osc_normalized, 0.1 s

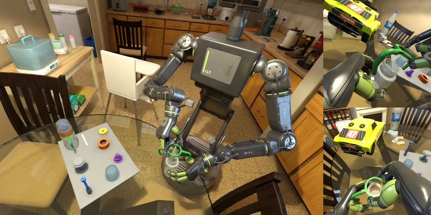R 500 31 166, 6 56 -82, 96 -25 -11, 36, tips 15 11 124, 15 79 125, 6 45 63, -10 43 56, -22 42 51. L 503 45 59, 24 -88 -42, -97 -26 0, 54, tips 16 -12 124, 21 -81 125, 4 -81 125, -13 -78 121, -28 -77 109. Base. Camera 855 182 693, -65 -42 -64, -60 80 8

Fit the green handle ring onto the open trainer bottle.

[0.000, 0.000, -0.053, 0.000, 0.000, 0.000, 0.57, 0.000, 0.000, 0.000, 0.000, 0.000, 0.000, 0.000, 0.000, 0.000, 0.000, 0.000, 0.000, 0.000, 0.000, 0.000, 0.000, 0.000, 0.000, 0.000, 0.000, 0.000, 0.17, 0.000, 0.000, 0.000, 0.000, 0.000, 0.000, 0.000, 0.000, 0.000, 0.000, 0.000, 0.000, 0.000, 0.000, 0.000, 0.000, 0.000, 0.000]
